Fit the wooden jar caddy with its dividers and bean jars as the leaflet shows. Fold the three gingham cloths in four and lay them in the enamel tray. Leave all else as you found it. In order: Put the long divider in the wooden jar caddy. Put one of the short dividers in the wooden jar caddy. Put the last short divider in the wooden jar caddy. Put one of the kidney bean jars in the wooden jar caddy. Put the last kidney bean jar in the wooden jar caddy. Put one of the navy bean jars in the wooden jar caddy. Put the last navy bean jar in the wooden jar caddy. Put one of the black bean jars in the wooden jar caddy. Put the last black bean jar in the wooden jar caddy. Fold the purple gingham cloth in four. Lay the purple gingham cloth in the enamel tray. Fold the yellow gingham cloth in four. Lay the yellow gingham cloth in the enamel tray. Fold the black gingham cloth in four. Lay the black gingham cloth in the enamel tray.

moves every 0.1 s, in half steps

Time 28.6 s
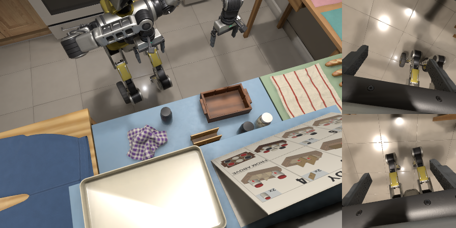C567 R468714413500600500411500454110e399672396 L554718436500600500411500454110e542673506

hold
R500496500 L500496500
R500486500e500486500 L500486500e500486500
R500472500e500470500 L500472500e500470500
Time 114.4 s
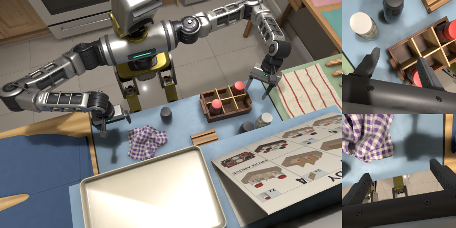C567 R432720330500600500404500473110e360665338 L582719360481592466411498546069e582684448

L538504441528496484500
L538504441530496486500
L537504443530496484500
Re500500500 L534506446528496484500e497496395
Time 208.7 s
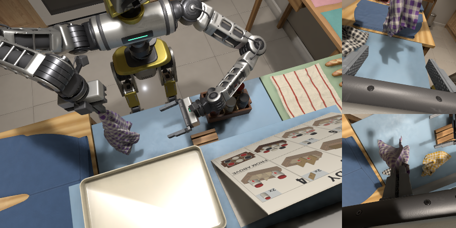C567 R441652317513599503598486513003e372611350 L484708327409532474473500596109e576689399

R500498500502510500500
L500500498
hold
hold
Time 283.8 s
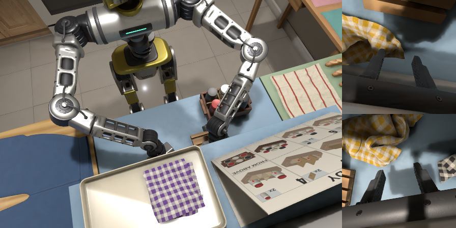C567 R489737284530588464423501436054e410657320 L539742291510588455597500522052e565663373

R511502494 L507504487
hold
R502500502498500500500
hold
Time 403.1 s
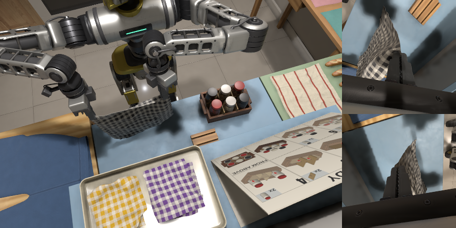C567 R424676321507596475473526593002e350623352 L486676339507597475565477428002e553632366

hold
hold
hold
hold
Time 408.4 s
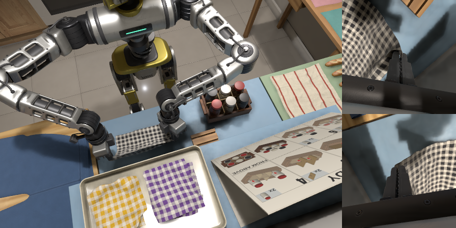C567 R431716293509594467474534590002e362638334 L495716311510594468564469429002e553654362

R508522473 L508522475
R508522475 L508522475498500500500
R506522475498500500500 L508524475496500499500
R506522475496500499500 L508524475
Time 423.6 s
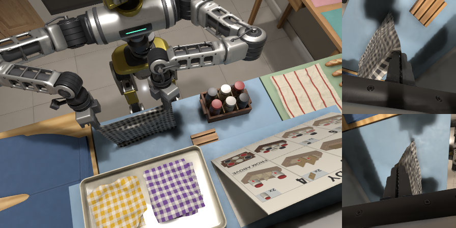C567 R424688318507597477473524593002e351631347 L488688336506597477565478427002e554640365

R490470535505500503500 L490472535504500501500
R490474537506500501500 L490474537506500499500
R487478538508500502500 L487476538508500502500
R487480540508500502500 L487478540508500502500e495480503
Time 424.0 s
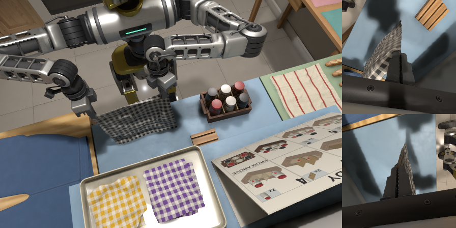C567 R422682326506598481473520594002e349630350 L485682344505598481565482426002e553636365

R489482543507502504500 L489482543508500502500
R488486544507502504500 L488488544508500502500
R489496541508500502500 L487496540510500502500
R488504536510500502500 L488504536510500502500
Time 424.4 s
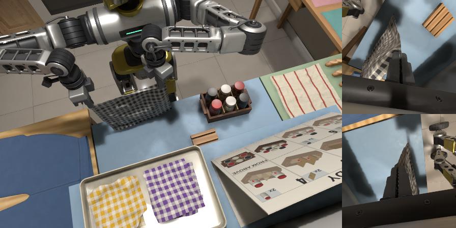C567 R419680336504599487473514595002e346631353 L483680354504599487565488425002e552633365

R492508527508500502500 L492508529
R496508520504500501500 L496508520503500503500
hold
R500500502502500500500 L500502502502500500500
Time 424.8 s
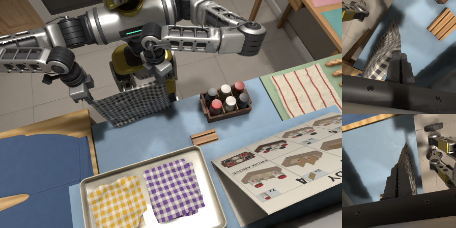C567 R419681339503599490473511596002e345632354 L482682357503599489566490425002e552634364

hold
hold
hold
hold
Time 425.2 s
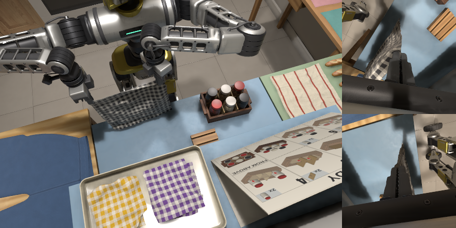C567 R419681339503599490473510596002e345632354 L482682357503599490565490425002e552634364

hold
hold
hold
R501504496e502494500 L501502496
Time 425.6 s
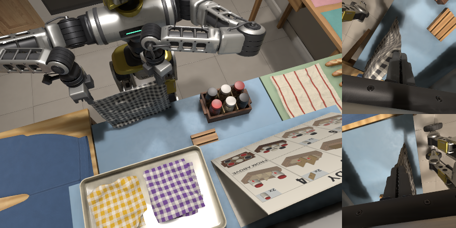C567 R419681339503599490473510596002e345632354 L482682357503599490565490425002e552634364

R502506492 L502504492
R503508486498500500500 L505508487498500500500
R504512482496500499500 L506510483
R505512479496500501500 L507512479496500499500
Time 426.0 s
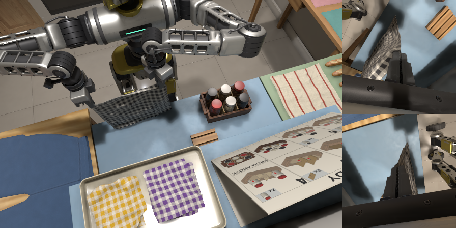C567 R419684336503599488473512595002e346631353 L483684354503599489565489425002e552636364

R505512477496500499500 L508510475494500499500
R508510475494500499500 L508510473494500499500
R508508473494500499500 L508510473494500499500
R508510473494500499500 L508508475494500499500
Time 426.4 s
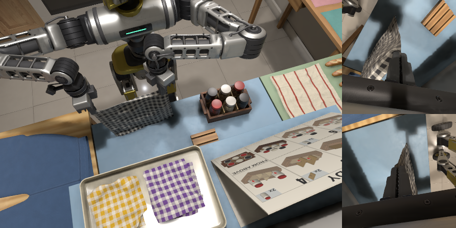C567 R421686330504599484473516595002e347631351 L484686348504599484565485426002e553637364

R508510473494500499500 L508508475494500499500
R506508475494500499500 L508508473495500497500
R506508475494500499500 L508510473497500497500
R508510475 L508510475496500499500
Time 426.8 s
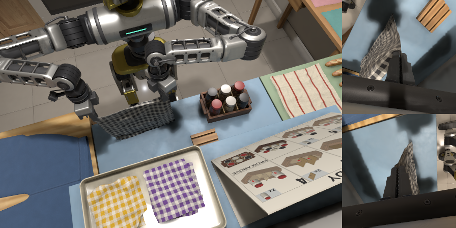C567 R422688324505598480473520594002e349632349 L486688342506598481565482426002e554639364

R508512475496500499500e508492493 L508510475496500499500
R508510475 L508510475496500499500
R508510475496500499500 L508510475496500499500
R508512475497500497500 L508512475496500499500
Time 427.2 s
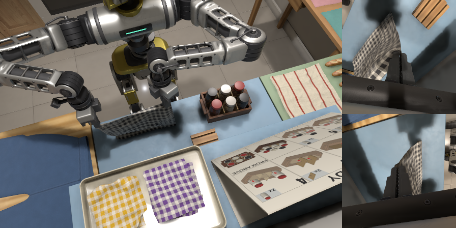C567 R424690318506597478473523594002e351631347 L488690336506597478565479427002e554640364

R508512475495500497500 L508512475496500499500e500502500
R505514477 L507514477496500499500e500502500
R505514479496500499500 L507514479494500499500e500504500
R507514479496500499500 L506514481
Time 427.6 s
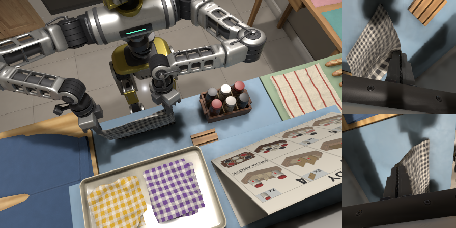C567 R426694313507597475473526593002e352631345 L489693331507596475565476428002e555641364

R506512481496500499500 L506514481498500500500
R503510486 L503510486498500500500
R502508492 L502506490
R501502496
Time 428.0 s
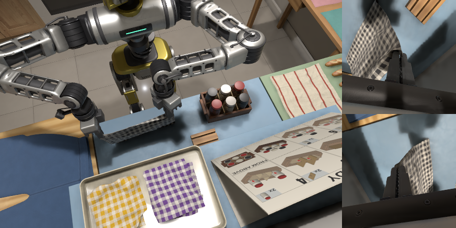C567 R426696311508596474473527592002e353632344 L490695328507596474565476428002e555643364

R500500498
hold
hold
hold
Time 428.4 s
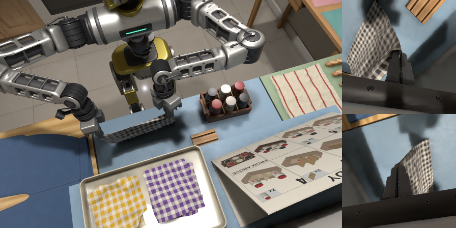C567 R427696310508596474473527592002e354632344 L490695328507596474565476428002e555643364

hold
hold
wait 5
R501498496498500500500 L501500496498500498500
R502498492 L502500492
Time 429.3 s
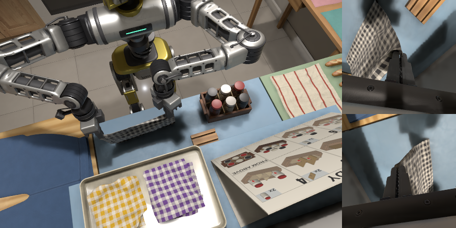C567 R427695310508596473473528592002e354632344 L490695328508596473565475428002e554643364

R503498486498500500500 L505498489498500500500
R506498483496500499500 L506498483496500499500
R506500481494500499500 L507500479494500499500
R507500479 L507500479
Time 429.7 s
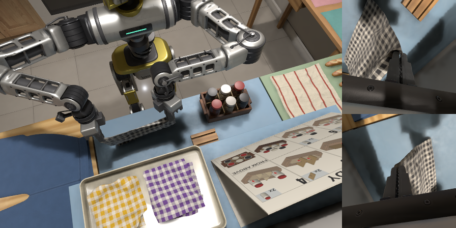C567 R428695307508595471473530591002e355632343 L491695325508595471564472429002e554643364

R507500477496502499500 L507502479497500497500
R507502479494502499500 L507504479495500497500
R504504480 L506504481
R504504482496500499500 L506502483496500499500
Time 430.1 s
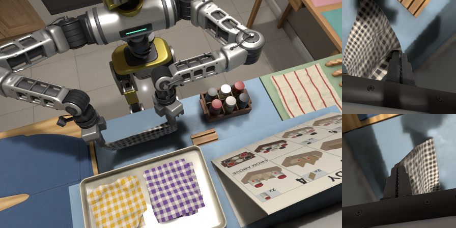C567 R429696302509594468474533591002e356632341 L492696320510594468564470430002e554643364

R505502487 L505502487
R502502490 L504502491
L501502494
hold
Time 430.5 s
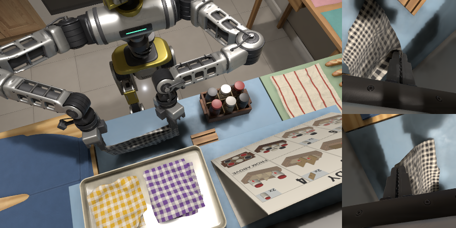C567 R430696300509594467474534590002e357632340 L493696318510594467564469430002e554644364

R500500500
hold
hold
hold
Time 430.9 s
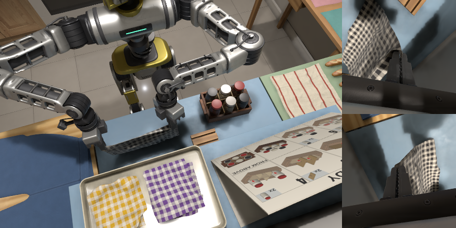C567 R430696300509594467474534590002e357632340 L493696318510594467564469430002e554644364

hold
hold
hold
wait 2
R500498502
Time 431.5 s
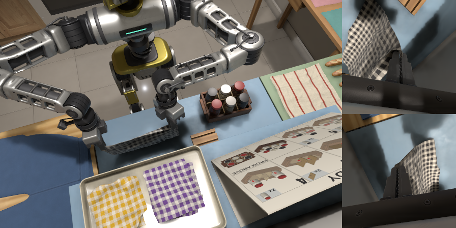C567 R430696300509594467474534590002e357632340 L493696318510594467564469430002e554644364

R500494502 L500498502
R500490502
R499488504 L499496504
R499488506 L499496504
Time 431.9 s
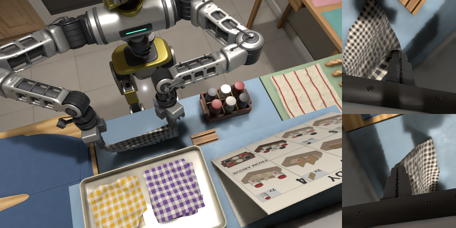C567 R430694300509594467474534590002e357632341 L493696318510594467564469430002e554643364

R499488504500498498500 L499496504
R499488504 L500496502
R499488504 L500496502
R499490504
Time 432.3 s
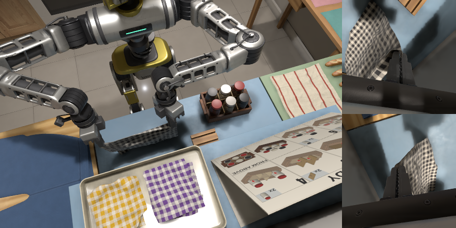C567 R429692301510594467474534590002e356631342 L492695319510594467564469430002e554643364

R498492502 L502498502
hold
R500500500
L500500500
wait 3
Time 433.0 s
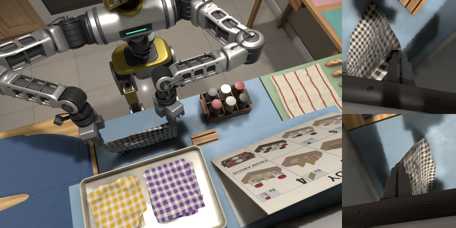C567 R429691302510594467474534590002e356631342 L493695319510594467564469430002e554643364

R501500496498500500500e504492501 L501500496500500502500
R502502492 L501500494498500502500
R503504486496502499500 L504502491
R504506482494502499500 L505502487496498499500
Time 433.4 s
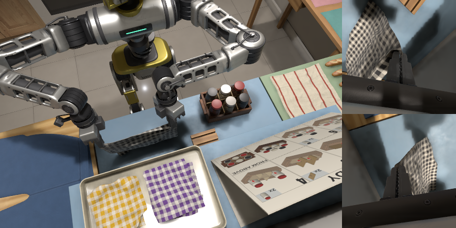C567 R430691300510593466474536590002e356630342 L493695318509594466564468430002e555643364

R505506479 L504502480494498499500
R505508479496500501500 L505504479494498499500
R507508479494500499500 L506506481496498499500
R506506483494500499500 L505504485496498499500
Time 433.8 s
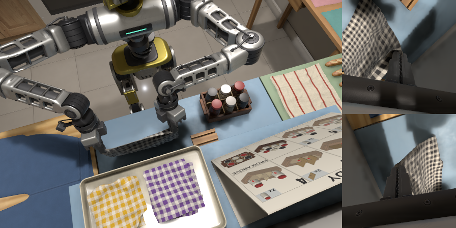C567 R431693295511592462475539589002e358631340 L494696313510592463565465433002e554644364

R503504486496500499500 L502502490496498499500
R502504490 L501502494
L503502497
hold
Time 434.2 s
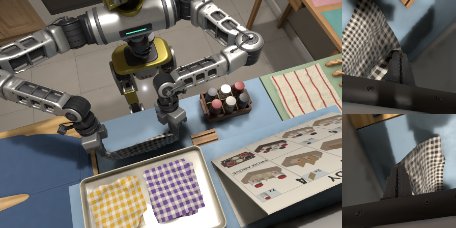C567 R431694293511591461475541588002e359631339 L494696312511592461566464434002e554644364

hold
hold
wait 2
R500496498498500500500 L500498498498500500500
R501492496
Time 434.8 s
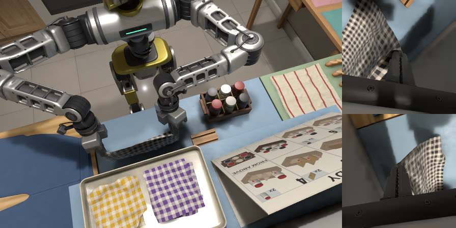C567 R432693293511591460475541588002e359631339 L495696312511591461566464434002e554644364

R502488492498500500500 L500498498498498500500
R502486490498500500500 L501498496
R503488486498500500500 L502500490498496502500
R504494480496500499500 L505500485496496501500
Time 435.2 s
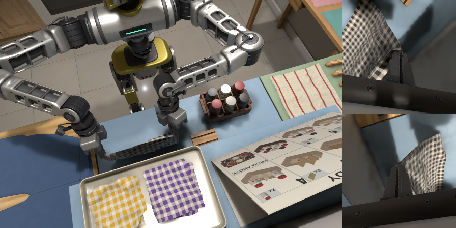C567 R432690290512590459475543587002e359630339 L495696310511591459568463436002e554644364

R506502481 L505502485496496499500
R506506483498500500500 L505504489496498499500
R503504486 L502504492
R502504490498500500500 L501502494
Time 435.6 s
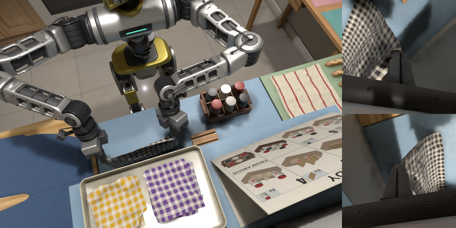C567 R433691287512590458475544586002e361631338 L496696308512590457568462438002e554645363

hold
hold
hold
hold
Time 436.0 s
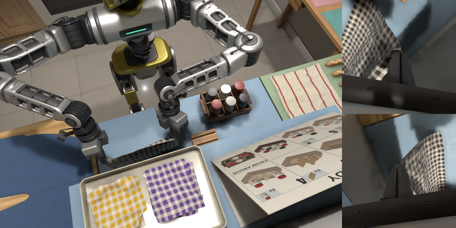C567 R433692286512590457475544586002e361631338 L496696307512590457568461438002e554645363

hold
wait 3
R500504498498500500500 L502502498
R501510496 L503506497
R502520492496498499500 L503512495498500500500
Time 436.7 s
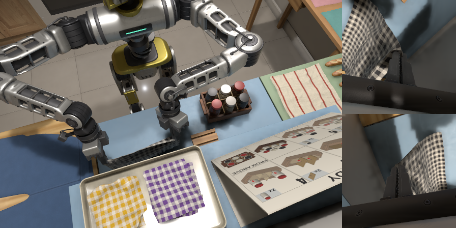C567 R434693286512589456475545586002e361631337 L496697307512590457568461438002e554645363

R505524489493496496500 L504516493
R505528489493496496500 L504520491498500498500
R505532489492498498500e503508495 L504522491497500497500
R505532489492498498500e506508493 L505526489497502497500
